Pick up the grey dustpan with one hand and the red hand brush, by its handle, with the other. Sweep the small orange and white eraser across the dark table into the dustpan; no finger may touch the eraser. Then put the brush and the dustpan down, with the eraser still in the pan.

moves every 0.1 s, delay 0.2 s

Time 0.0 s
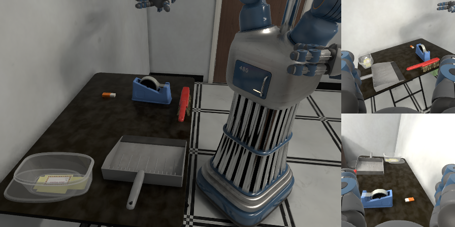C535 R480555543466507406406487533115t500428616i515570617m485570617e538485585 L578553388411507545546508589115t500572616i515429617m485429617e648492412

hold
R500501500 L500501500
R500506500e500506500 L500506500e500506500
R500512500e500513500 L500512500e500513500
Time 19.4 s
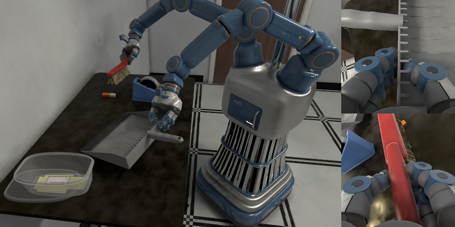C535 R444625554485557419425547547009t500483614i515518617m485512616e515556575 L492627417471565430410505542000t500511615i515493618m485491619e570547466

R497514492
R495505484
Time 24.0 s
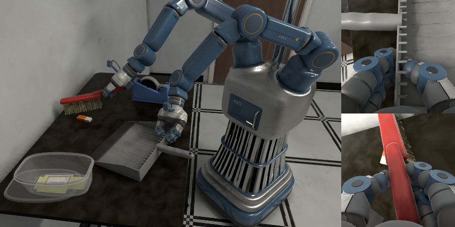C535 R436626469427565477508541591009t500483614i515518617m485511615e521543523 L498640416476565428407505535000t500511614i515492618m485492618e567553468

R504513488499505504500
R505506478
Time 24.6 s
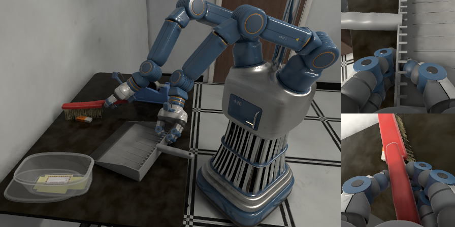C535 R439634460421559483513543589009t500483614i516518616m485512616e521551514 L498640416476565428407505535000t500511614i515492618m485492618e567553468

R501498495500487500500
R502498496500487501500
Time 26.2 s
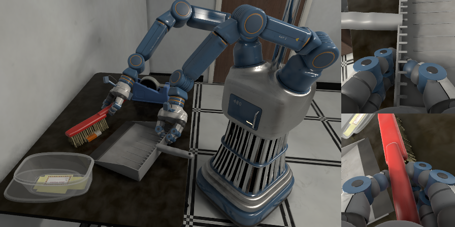C535 R442634450459559431444543570009t500483614i516518616m485512616e510562537 L498640416476565428407505535000t500511614i515492618m485492618e567553468

R504497496499487501500i498475480
R505497496499487500500
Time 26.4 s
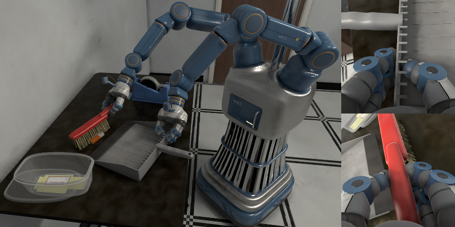C535 R442634448466559427437543564009t500483614i516518616m485512616e509565538 L498640416476565428407505535000t500511614i515492618m485492618e567553468

R507496495499488500500
R509496495499490500500
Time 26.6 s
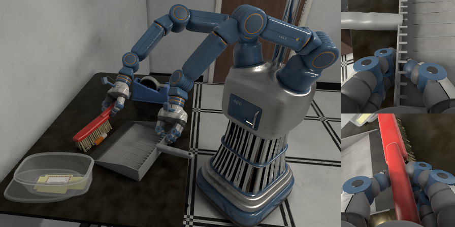C535 R443633448474559424431543558009t500483614i516518616m485512616e508568539 L498640416476565428407505535000t500511614i515492618m485492618e567553468

R515495493500493500500
R519496492500495500500
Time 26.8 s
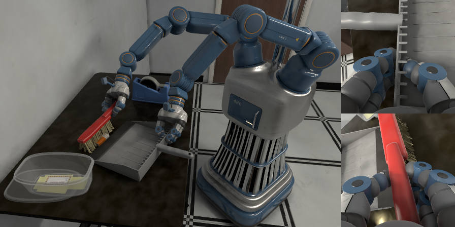C535 R445632446480559422426543551009t500483614i516518616m485512616e508570538 L498640416476565428407505535000t500511614i515492618m485492618e567553468

R520495492499497501500
R520496493499498501500
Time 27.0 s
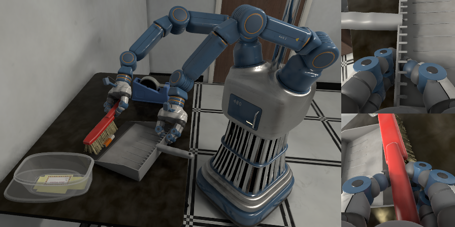C535 R449632445484560421424543548009t500483614i516518616m485512616e508570538 L498640416476565428407505535000t500511614i515492618m485492618e567553468

R520498493499498500500
R520499492499498500500
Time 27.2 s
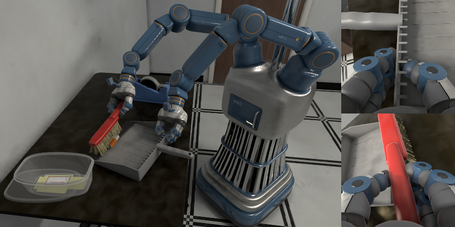C535 R453631443485559421422543546009t500483614i516518616m485512616e508568539 L498640416476565428407505535000t500511614i515492618m485492618e567553468

R519500493499498500500
R516500494
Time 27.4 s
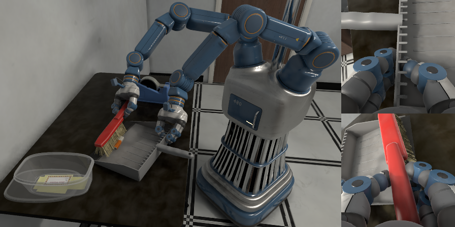C535 R457631441487559421422543545009t500483614i516518616m485512616e508566539 L498640416476565428407505535000t500511614i515492618m485492618e567553468

R510500497500499500500
hold
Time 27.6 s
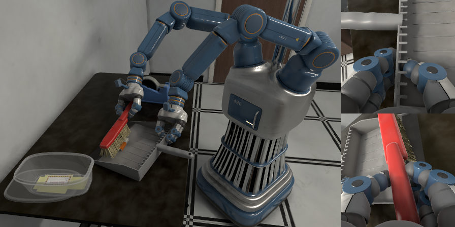C535 R461631440488559420421543544009t500483614i516518616m485512616e509565540 L498640416476565428407505535000t500511614i515492618m485492618e567553468

Lt500483487i500516490
hold
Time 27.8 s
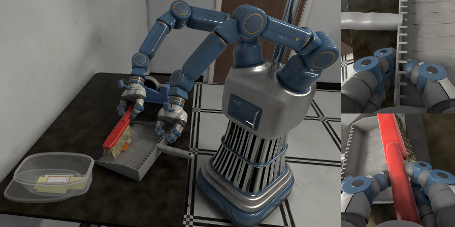C535 R463631439488559420421543544009t500483614i516518616m485512616e509564539 L498640416476565428407505535000t500511614i515492618m485492618e567553468

R499498501
R493495503
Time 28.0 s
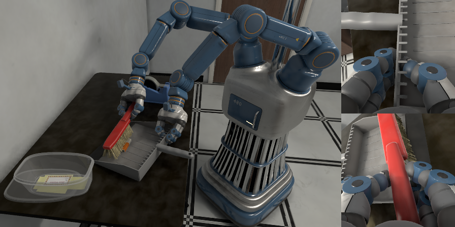C535 R463631439488559420421543544009t500483614i516518616m485512616e509564539 L498640416476565428407505535000t500511614i515492619m485492618e567553468

R486490505
R481482506499503500500
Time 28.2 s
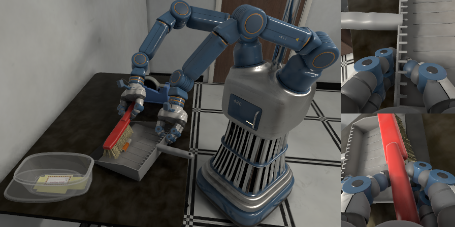C535 R462631440489559420421543544009t500483614i516518616m485512616e509564540 L498640416476565428407505535000t500511614i515492619m485492618e567553468

R479477506499506500500
R479484504499511501500t501516489i497475479
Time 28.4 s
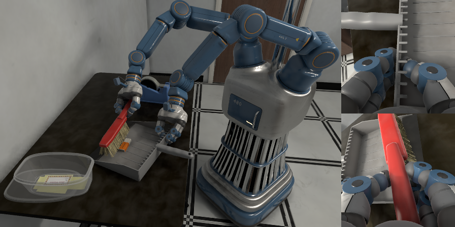C535 R459629441488560421421543544009t500483614i516518616m485512616e509564539 L498640416476565428407505535000t500511614i515492619m485492618e567553468

R479495503499515501500
R479501501499517500500
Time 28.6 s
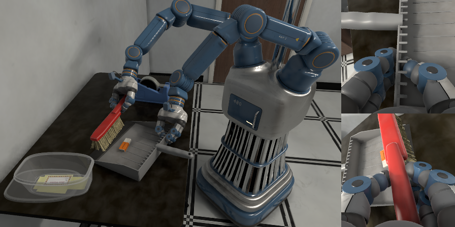C535 R454624442483559421424543549009t500483614i516518616m485512616e510562539 L498640416476565428407505535000t500511614i515492619m485492618e567553468

R480502501500517500500
R482504501500516501500
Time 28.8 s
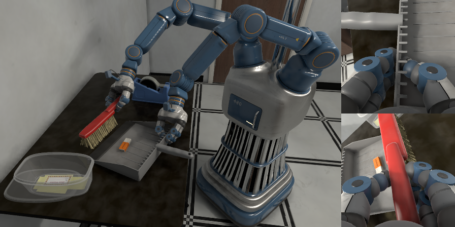C535 R449624442474559424431544558009t500483614i516518616m485512616e510560537 L498640416476565428407505535000t500511614i515492619m485492618e567553468

R482504501499515501500
R486507501499513501500
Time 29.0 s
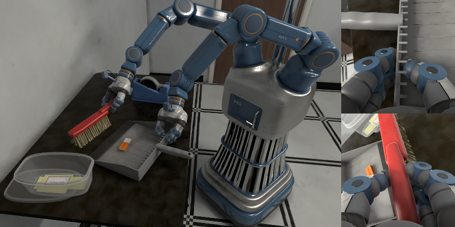C535 R444625442464559428439543566009t500483614i516518616m485512616e511559533 L498640416476565428407505535000t500511614i515492619m485492618e567553468

R489508501499510501500
R494511500499506500500
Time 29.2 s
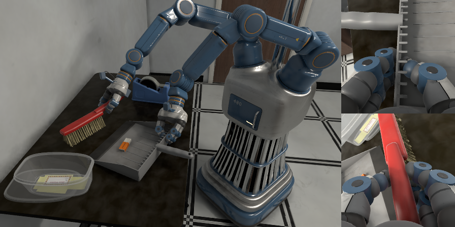C535 R440626442456559432446544572009t500483614i516518616m485512616e512559530 L498640416476565428407505535000t500511614i515492619m485492618e567553468

R497514500500504500500
R499513500500502501500
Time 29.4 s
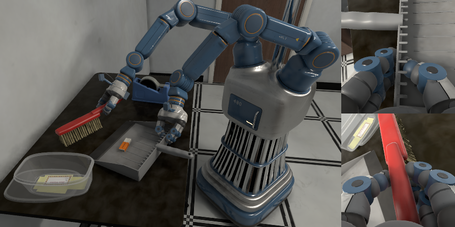C535 R438629442452559435451544575009t500483614i516518616m485512616e513559527 L498640416476565428407505535000t500511614i515492619m485492618e567553468

R500511500
R500506501
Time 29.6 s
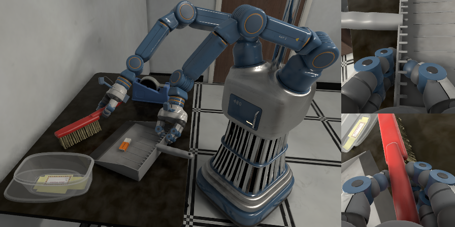C535 R438632442451559436453544577009t500483614i516518616m485512616e512561525 L498640416476565428407505535000t500511614i515492619m485492618e567553468

hold
hold
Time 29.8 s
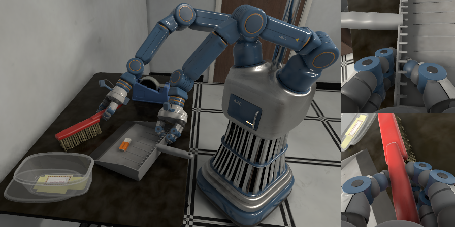C535 R438634442450559436453544577009t500483614i516518616m485512616e512563525 L498640416476565428407505535000t500511614i515492619m485492618e567553468

hold
hold
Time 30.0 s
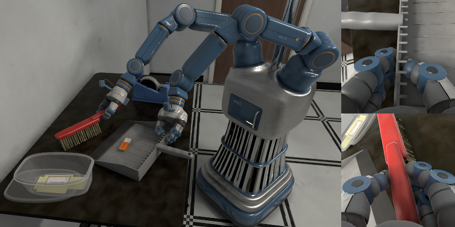C535 R438634442450559436453544577009t500483614i516518616m485512616e512564525 L498640416476565428407505535000t500511614i515492619m485492618e567553468

R500500500500500500500t500508495i498486491m500499500 L500500500t500491494i500509495m500510494
Rt500501500i500499500m500499500 Lt500501500i500501500m500501500
Rt500499500i500501500m500501500 Li500496499m500496499
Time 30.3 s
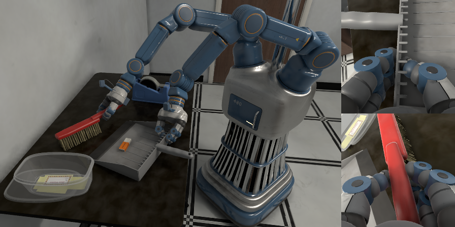C535 R438634442450559436453544577009t500483614i516517616m485512616e512564525 L498640416476565428407505535000t500511614i515492619m485492618e567553468

Rt500499500i500501500m500502500 Lt500501499i500497497m500498497
Rt500498500i500501500m500503500 Lt500502500i500495499m500496499
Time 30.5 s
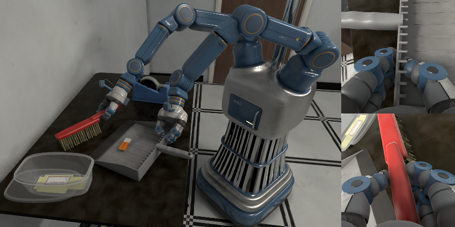C535 R438634442450559436453543577011t500482615i516519617m485512616e512564525 L498640416476565428407505535000t500512615i515491619m485490619e567553468

Rt500498500i500502500m500504500 Lt500503500i500497498m500496499
Rt500490500i499510500m500513501 Lt500510500i500490499m500490499
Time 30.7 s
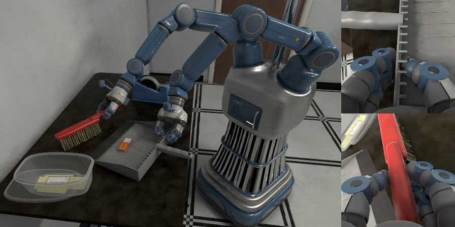C535 R438634442450559436453543577013t500481615i516519617m485513616e512564525 L498640416476565428407505535001t500513615i515490618m485489617e567553468

Rt500482500i499518500m500517501 Lt500515500i500484500m500485500
Rt500479500i499520500m500519501 Lt500516501i500484501m500484501
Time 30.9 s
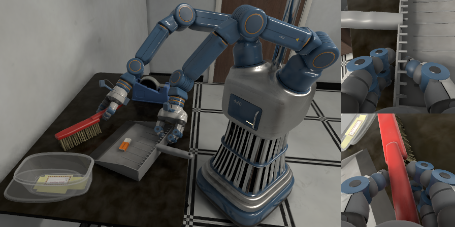C535 R438634442450559436453543577016t500479615i516520617m485515616e512564525 L498641416476565428407505535005t500514615i515488617m485487617e567553468

Rt500485501m500519501 Li500487501m500487501
Ri500508500
